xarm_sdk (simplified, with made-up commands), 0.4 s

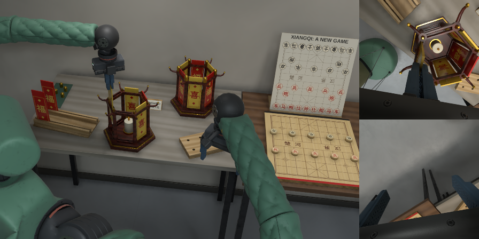R 499 -434 300, 0 -1 -100, 0 100 -1, 110. L 667 121 274, 0 0 -100, 79 -61 0, 3. Base. Camera -432 -790 1256, 68 37 -63, 51 -86 4
right.set_servo_cartesian([498.8, -433.7, 300.0, -179.7, -0.2, 180.0])
right.set_gripper_position(850)
left.set_servo_cartesian([666.6, 120.7, 273.8, 180.0, -0.1, 52.5])
left.set_gripper_position(22)
base.move(0.0, 0.0, 0.0)

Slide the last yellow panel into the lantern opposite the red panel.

right.set_servo_cartesian([498.4, -433.9, 299.9, -179.7, -0.2, 180.0])
left.set_servo_cartesian([665.8, 120.7, 207.2, 179.9, 0.0, 52.5])
left.set_gripper_position(0)
